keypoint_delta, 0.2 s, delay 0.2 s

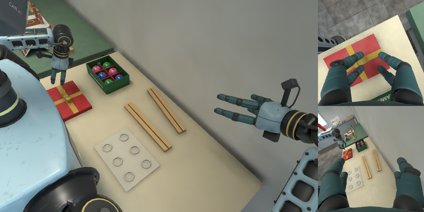R 244 388 361, -45 46 77, 89 30 34, 112, tips 19 -66 131, 19 66 131, -19 66 131, -19 -66 131. L -413 641 699, -34 94 -7, -21 0 98, 31, tips 19 24 131, 19 -24 131, -19 -24 131, -19 23 131. Base. Camera 743, 6 75 66, 100 -7 0

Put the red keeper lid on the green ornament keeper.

R500500500 L499500507492501470530500476t500501500i500500500m500500500r500500500 B500500500
